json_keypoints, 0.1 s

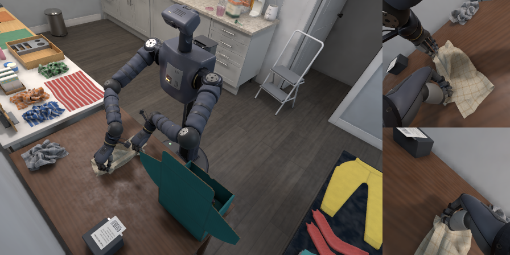R 614 65 29, -1 6 -100, 99 14 0, 0, tips 14 44 124, 21 53 126, 6 51 125, -12 47 122, -28 49 110. L 416 54 28, 0 -5 -100, -100 3 0, 0, tips 16 -41 124, 22 -53 126, 8 -51 125, -13 -47 122, -27 -49 109. Base. Camera 868 768 1057, -55 -44 -71, -70 71 11
{"right": {"points": [614.7, 58.4, 148.6, 604.1, 64.0, 28.8, 623.9, 66.8, 28.8], "thumb": [14.5, 43.6, 123.6], "index": [21.4, 52.5, 125.9], "middle": [5.9, 51.3, 125.1], "ring": [-12.1, 47.3, 121.8], "little": [-27.6, 48.7, 109.5]}, "left": {"points": [416.8, 60.6, 148.1, 406.2, 54.8, 28.3, 426.2, 54.2, 28.2], "thumb": [16.3, -41.0, 124.1], "index": [22.0, -52.5, 126.1], "middle": [7.8, -51.0, 125.3], "ring": [-12.8, -47.0, 121.7], "little": [-27.5, -48.6, 108.9]}, "base": [0.0, 0.0, 0.000]}

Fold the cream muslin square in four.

{"right": {"points": [614.8, 52.1, 161.4, 604.2, 57.7, 41.6, 624.0, 60.6, 41.7], "thumb": [21.3, 82.8, 98.9], "index": [19.0, 27.7, 112.7], "middle": [5.1, 39.3, 118.5], "ring": [-12.1, 47.2, 121.8], "little": [-28.0, 49.5, 109.5]}, "left": {"points": [416.8, 54.3, 161.9, 406.2, 48.5, 42.1, 426.2, 47.9, 42.0], "thumb": [21.6, -80.9, 99.8], "index": [18.1, -28.0, 113.5], "middle": [5.1, -39.1, 119.2], "ring": [-12.7, -46.8, 121.6], "little": [-27.1, -49.3, 108.7]}}
